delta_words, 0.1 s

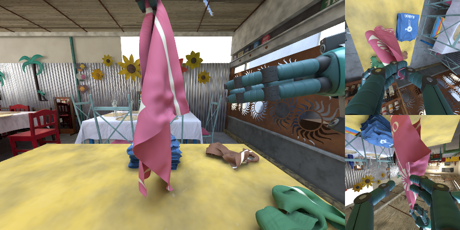R 118 -5 214, -81 19 55, -56 1 -83, 30, tips 0 -24 145, 12 23 147, -12 23 146. L -53 -189 273, 25 88 41, -5 -41 91, 0, tips 0 2 144, 12 2 145, -12 -4 147. Base. Head 0 10. Camera 1099, 0 17 98, 100 0 0

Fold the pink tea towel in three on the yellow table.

R left 2 away 1 ccw 1 close 2t500501500i500498500m500499500 L right 0t500478486i500516491m500522489 E500500
